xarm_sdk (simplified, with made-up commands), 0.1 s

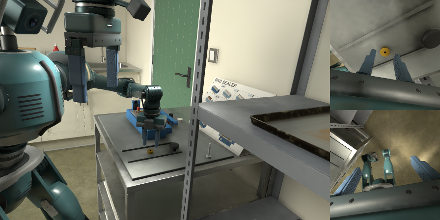R 379 -173 383, 0 0 -100, 0 -100 0, 110. L 370 267 59, 0 0 -100, 100 -2 0, 40. Base. Camera 577 -549 481, -18 93 -31, 98 21 5
right.set_servo_cartesian([379.3, -173.0, 383.4, -180.0, 0.0, 0.0])
right.set_gripper_position(850)
left.set_servo_cartesian([369.6, 266.9, 59.0, 180.0, -0.3, 88.7])
left.set_gripper_position(307)
base.move(0.0, 0.0, 0.0)

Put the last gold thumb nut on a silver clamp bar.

right.set_servo_cartesian([379.2, -172.9, 383.3, -180.0, 0.0, 0.0])
left.set_servo_cartesian([370.6, 264.9, 53.0, 180.1, -0.4, 89.1])
